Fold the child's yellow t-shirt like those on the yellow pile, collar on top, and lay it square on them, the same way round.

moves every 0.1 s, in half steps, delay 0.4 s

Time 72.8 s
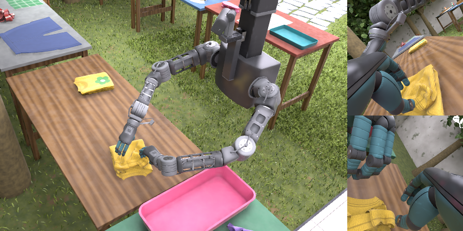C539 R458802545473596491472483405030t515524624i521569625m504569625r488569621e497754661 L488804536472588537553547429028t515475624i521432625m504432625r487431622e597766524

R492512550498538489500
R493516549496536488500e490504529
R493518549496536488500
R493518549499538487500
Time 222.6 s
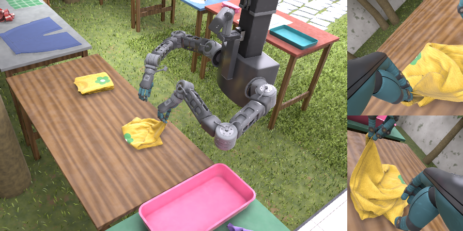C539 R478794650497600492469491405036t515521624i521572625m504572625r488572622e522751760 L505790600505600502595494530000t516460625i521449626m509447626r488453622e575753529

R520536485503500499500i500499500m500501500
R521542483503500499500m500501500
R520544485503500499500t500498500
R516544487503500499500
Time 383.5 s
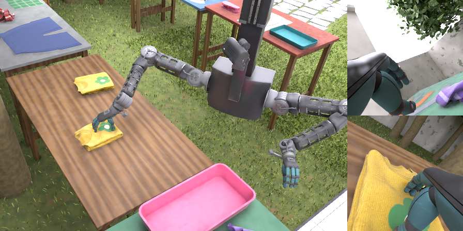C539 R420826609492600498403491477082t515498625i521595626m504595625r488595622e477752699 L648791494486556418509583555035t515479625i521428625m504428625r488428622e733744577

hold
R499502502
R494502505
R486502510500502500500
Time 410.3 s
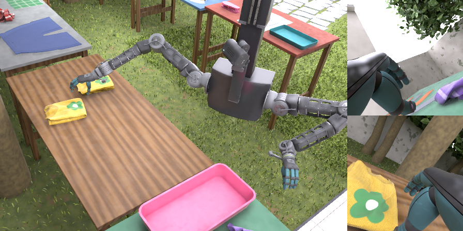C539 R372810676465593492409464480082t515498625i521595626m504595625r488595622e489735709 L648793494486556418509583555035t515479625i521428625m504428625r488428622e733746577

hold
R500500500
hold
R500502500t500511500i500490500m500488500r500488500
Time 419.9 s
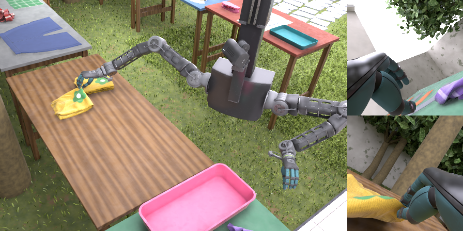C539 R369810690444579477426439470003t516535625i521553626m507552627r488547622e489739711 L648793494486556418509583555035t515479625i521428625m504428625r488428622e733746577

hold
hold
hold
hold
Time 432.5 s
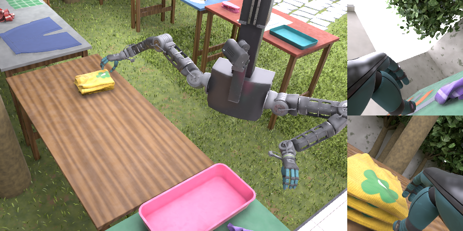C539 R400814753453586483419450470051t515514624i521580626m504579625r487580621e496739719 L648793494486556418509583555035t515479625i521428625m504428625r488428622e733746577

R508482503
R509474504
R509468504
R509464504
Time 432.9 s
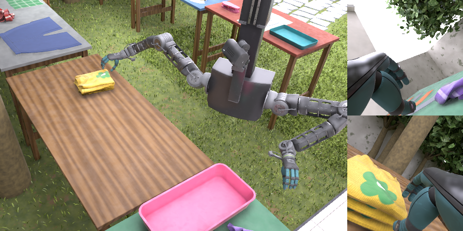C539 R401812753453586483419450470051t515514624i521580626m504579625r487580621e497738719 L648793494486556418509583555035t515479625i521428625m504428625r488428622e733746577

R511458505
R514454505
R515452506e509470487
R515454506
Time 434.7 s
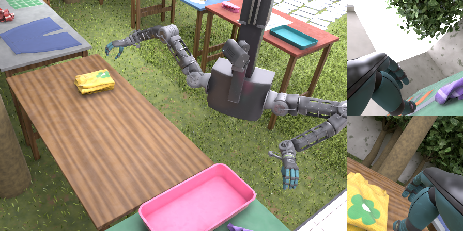C539 R410789756453586483419450470051t515514624i521580626m504579625r487580621e505722715 L648793494486556418509583555035t515479625i521428625m504428625r488428622e733746577

Rt496563456i503529481m501542480r497544481
Rt484540471
Rt487518487i501506493m500510491r499510491
Rt494505497r499508493
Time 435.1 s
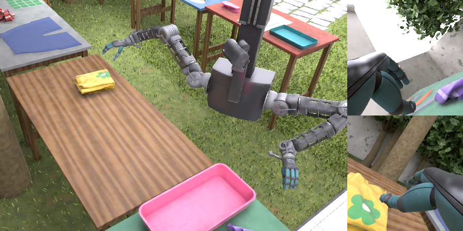C539 R410789756453586483419450470050t567552611i524619616m504616626r486604621e504722715 L648793494486556418509583555035t515479625i521428625m504428625r488428622e733746577

Rt497501500m500505495
R498504496500498500500m500503497r500503496
R494508491501494498500t499500500r500501498
R488516482501490498500r500500499
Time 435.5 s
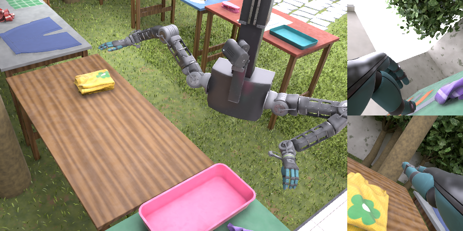C539 R410789756453586483419450470027t559603574i526641599m505649606r483640602e504722715 L648793494486556418509583555035t515479625i521428625m504428625r488428622e733746577

R484522474501488498500r500499500
R480530469501484498500r500499500
R478534465501482498500r500503496
R476536464501482498500
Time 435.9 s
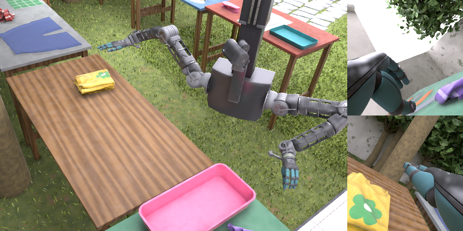C539 R409790755454587482419450468030t556604574i527643597m505654602r483643600e504723716 L648793494486556418509583555035t515479625i521428625m504428625r488428622e733746577

R476536461502482497500
R474536460502480497500r499504495
R476536461501480498500
R474536463501480498500
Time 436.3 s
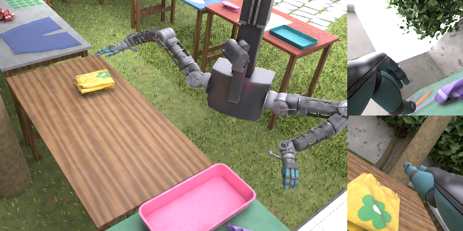C539 R405796749457587478423452458030t556604574i527643597m505654602r483640603e500728716 L648793494486556418509583555035t515479625i521428625m504428625r488428622e733746577

R474536463501482498500
R474536463502482497500
R478536465502482497500
R478532468501484498500
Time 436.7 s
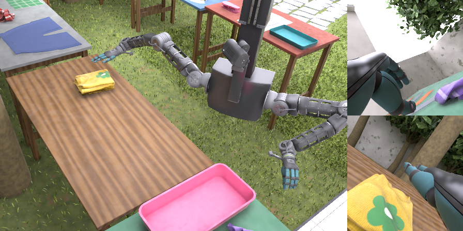C539 R400804741462588473429453448030t556604574i527643597m505654602r483642601e494736715 L648793494486556418509583555035t515479625i521428625m504428625r488428622e733746577

R484524474501486498500
R490516483
R492510490500496500500
R496504495500498500500
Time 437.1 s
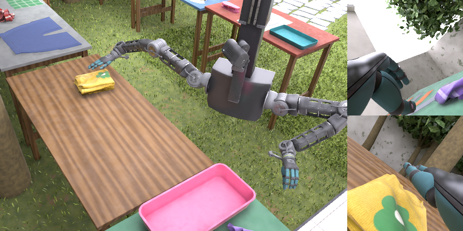C539 R395811733468590470435456438030t556604574i527643597m505654602r483642601e488746714 L648793494486556418509583555035t515479625i521428625m504428625r488428622e733746577

hold
hold
hold
R499502502
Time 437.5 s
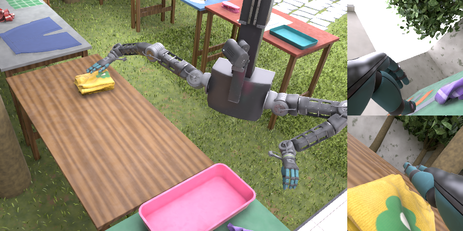C539 R392814729470590468439456434030t556604574i527643597m505654602r483642601e486753713 L648793494486556418509583555035t515479625i521428625m504428625r488428622e733746577

R499506502
R499512502499500502500
R498518499
R498522499497500501500
R497526501497500501500r500499500
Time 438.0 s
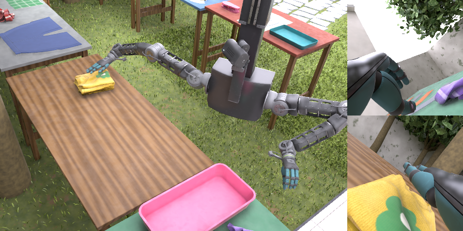C539 R393814730470590468439456434030t556604574i527643597m505654602r483642601e485753713 L648793494486556418509583555035t515479625i521428625m504428625r488428622e733746577

R497526501498500503500r500503496
R497528498498500503500
R498526499498500503500
R500526500
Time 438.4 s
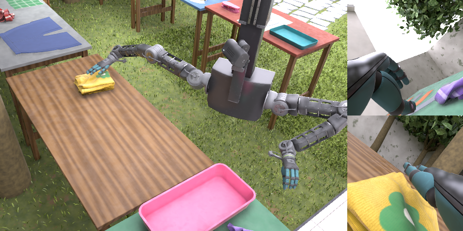C539 R392817729470589467439455434030t556604574i527643597m505654602r483642601e485756713 L648793494486556418509583555035t515479625i521428625m504428625r488428622e733746577

R499526502499500502500
R500524500
R501522498
R502518497
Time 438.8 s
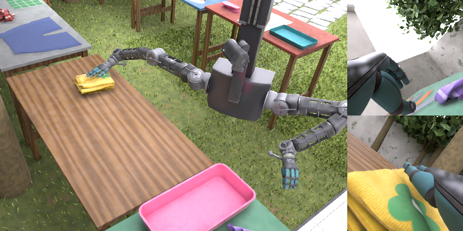C539 R391823729468588465440453435030t556604574i527643597m505654602r483642602e487763716 L648793494486556418509583555035t515479625i521428625m504428625r488428622e733746577

R502514494e506508509
R503512495e512502511
R505510493
R506508492
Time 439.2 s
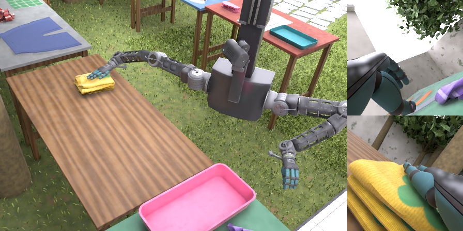C539 R392828729467588465441452436030t556604574i527643597m505654602r483642601e489769719 L648793494486556418509583555035t515479625i521428625m504428625r488428622e733746577

R504504491
R503502492r500499500e512494511
R503502495r500503496
R502502497
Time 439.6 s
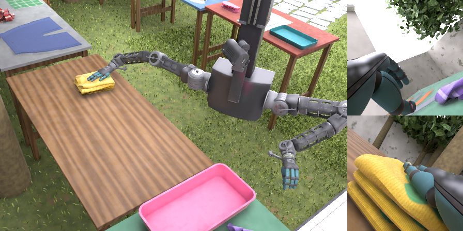C539 R392830728467588465441452436030t556604574i527643597m505654602r483642601e491769720 L648793494486556418509583555035t515479625i521428625m504428625r488428622e733746577

Rr499505493
hold
R500500500r500499500
hold
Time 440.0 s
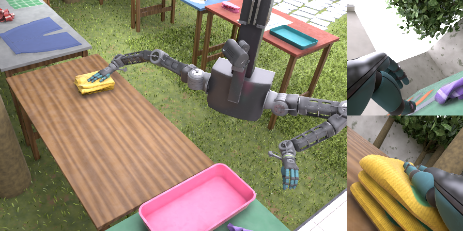C539 R393831726467588465441452436030t556604574i527643597m505654602r483640603e493768722 L648793494486556418509583555035t515479625i521428625m504428625r488428622e733746577

Rr500503496
hold
R501502498500498500500r499506492e499510502
R503502499501496498500e499516502
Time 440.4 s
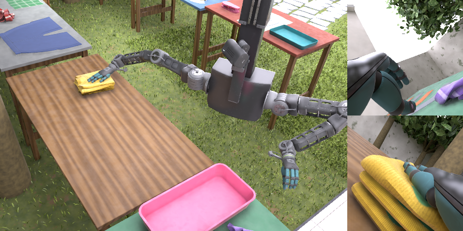C539 R393831726467588465441452436030t556604574i527643597m505654602r482642601e493768722 L648793494486556418509583555035t515479625i521428625m504428625r488428622e733746577

R503502499501494498500r500503496e496516495
R504502498501494498500r500499500e495514497
R502502497501494498500e496514495
R503502499501494498500r500503496e497516493
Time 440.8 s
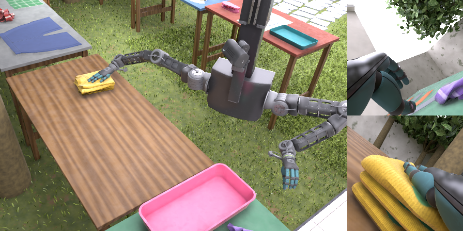C539 R393831726467588465441452435030t556604574i527643597m505654602r483642601e493768722 L648793494486556418509583555035t515479625i521428625m504428625r488428622e733746577

Rr500505493
R503502499501498498500r500506492
Rr500505492
R500500500r500503495
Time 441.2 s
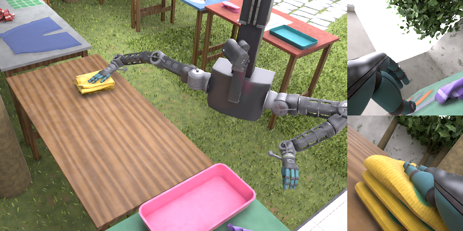C539 R394831726470588464443453433030t556604574i527643597m505654602r483640603e493771722 L648793494486556418509583555035t515479625i521428625m504428625r488428622e733746577

Rr500499500
hold
Rr500499500
Rr499504494
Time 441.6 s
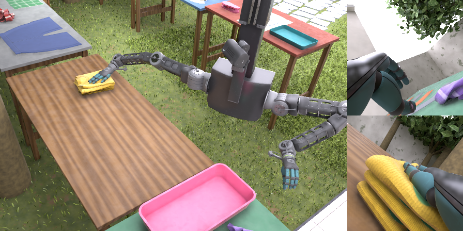C539 R394832726471589464444454431030t556604574i527643597m504654602r483644599e492773721 L648793494486556418509583555035t515479625i521428625m504428625r488428622e733746577

Rr499506492
R500500500r499506491
R500498500r500504494
R500494500r500499500
R500490500r500499500e506502509
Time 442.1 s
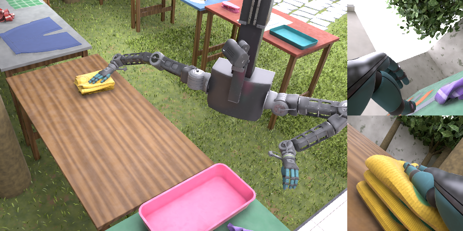C539 R394832726471589464444454431030t556604574i527643597m505654602r483640603e492773721 L648793494486556418509583555035t515479625i521428625m504428625r488428622e733746577

R500486500r500499500e510496510
R500482500r500504495e507488507
R500478500
R499472502
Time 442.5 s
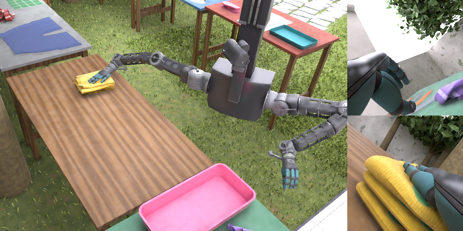C539 R394831726471589464444454431030t556604574i527643597m505654602r483643600e492772721 L648793494486556418509583555035t515479625i521428625m504428625r488428622e733746577

R500466500500502500500
R502464501500504500500
R504460505501508498500
R505454511502512497500
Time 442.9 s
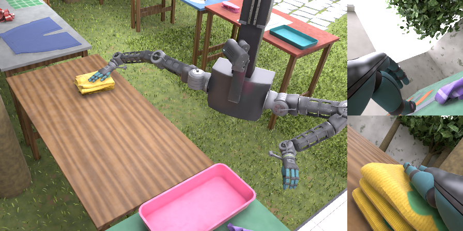C539 R394828726471589464444454431030t556604574i527643597m505654602r483641602e493770723 L648793494486556418509583555035t515479625i521428625m504428625r488428622e733746577

R507450515504514498500
R509448518503514499500
R513448523501514498500e526446511
R515448525502514497500
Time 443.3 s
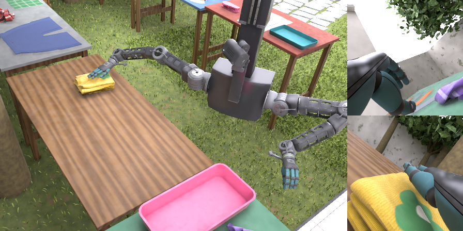C539 R394820726471589465442455433030t556604574i527643597m505654602r483642602e497763725 L648793494486556418509583555035t515479625i521428625m504428625r488428622e733746577

R515450525502514497500
R516452523502514497500
R519454522502516497500
R520456521503518495500
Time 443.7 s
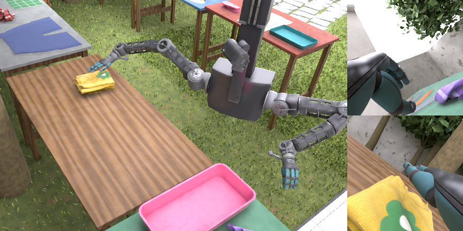C539 R396811729469590470435457437030t556604574i527643597m504654602r483642602e503751729 L648793494486556418509583555035t515479625i521428625m504428625r488428622e733746577

R523458523505518493500
R523460523505518493500
R526462525503518495500
R527466524502518494500
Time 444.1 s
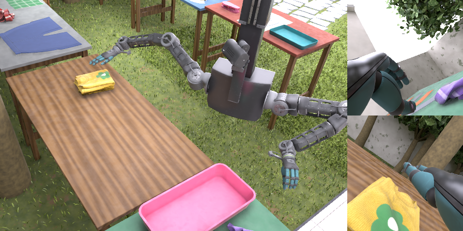C539 R399800735468592476427460444030t556604574i527643597m504654602r483642602e509741730 L648793494486556418509583555035t515479625i521428625m504428625r488428622e733746577

R526470523502516494500
R521474519502514497500
R516480516501510498500
R515484513501508498500
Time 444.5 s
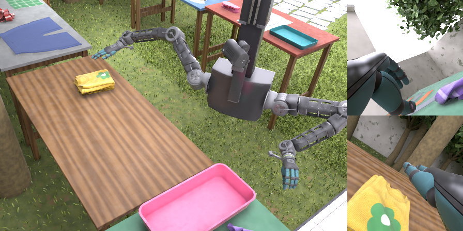C539 R404792740469594483419465454030t556604574i527643597m505654602r483642602e516730729 L648793494486556418509583555035t515479625i521428625m504428625r488428622e733746577

R512490508501506498500e500478486
R507492505501504498500e494478481
R502498501
hold
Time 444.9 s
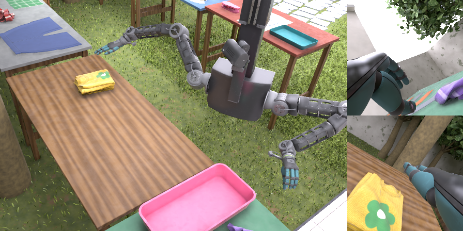C539 R409786744470595487413468462030t556604574i527643597m505654602r483642602e521724727 L648793494486556418509583555035t515479625i521428625m504428625r488428622e733746577

hold
hold
hold
hold
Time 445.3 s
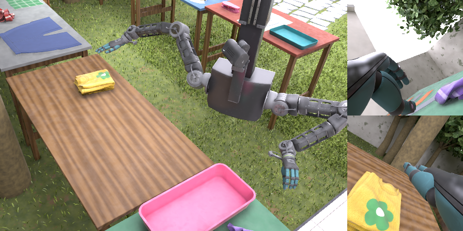C539 R411785746471595488412469464030t556604574i527643597m505654602r483642602e521720724 L648793494486556418509583555035t515479625i521428625m504428625r488428622e733746577

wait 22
Rr500499500
Rr499503496
hold
hold
hold
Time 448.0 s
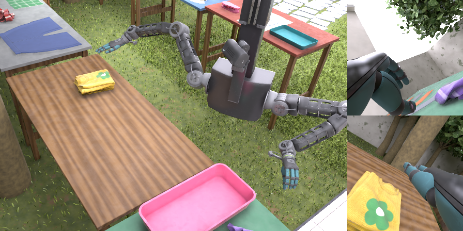C539 R411785746471595488412469464030t556604574i527643597m505654602r483642601e521720724 L648793494486556418509583555035t515479625i521428625m504428625r488428622e733746577

Rr500503496
hold
hold
hold
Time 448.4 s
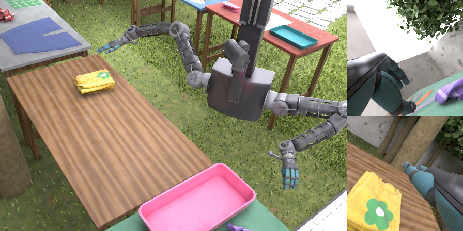C539 R411785746471595488412469464030t556604574i527643597m505654602r482642602e521720724 L648793494486556418509583555035t515479625i521428625m504428625r488428622e733746577

hold
hold
hold
hold
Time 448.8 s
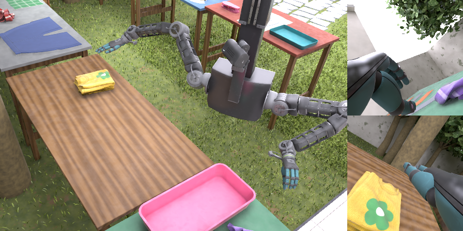C539 R411785746471595488412469464030t556604574i527643597m505654602r483642601e521720724 L648793494486556418509583555035t515479625i521428625m504428625r488428622e733746577

done
